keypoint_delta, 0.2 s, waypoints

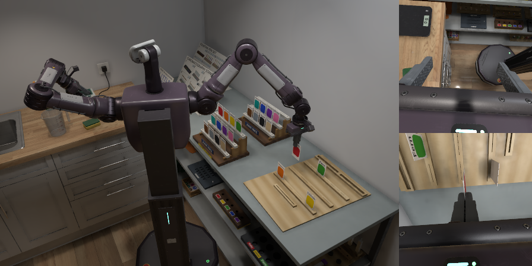R 424 970 1283, -1 100 0, -91 -1 -41, 0. L -633 803 1555, 58 77 27, 42 0 -91, 110. Base. Camera 1162, -3 57 82, 100 5 0

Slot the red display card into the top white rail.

R520481547498501498498501498 L500500500 B500500500
